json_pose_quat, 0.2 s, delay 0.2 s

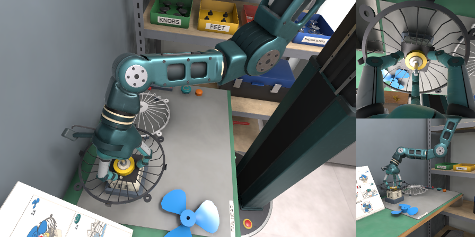R 470 198 113, 0 0 -100, -48 -88 0, 60, tips 0 -38 153, 33 19 152, -33 19 153. Base. Camera 373 426 578, -6 -63 -77, -100 0 8
{"arm": {"position": [0.470, 0.198, 0.113], "rotation": [0.000, -0.969, 0.245, 0.000], "gripper": 0.060, "thumb": [0.000, -0.038, 0.153], "index": [0.033, 0.019, 0.152], "middle": [-0.033, 0.019, 0.153]}, "base": [0.000, 0.000, 0.000]}

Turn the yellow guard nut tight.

{"arm": {"position": [0.471, 0.198, 0.110], "rotation": [0.000, -0.976, 0.216, 0.000], "gripper": 0.058, "middle": [-0.032, 0.019, 0.153]}}
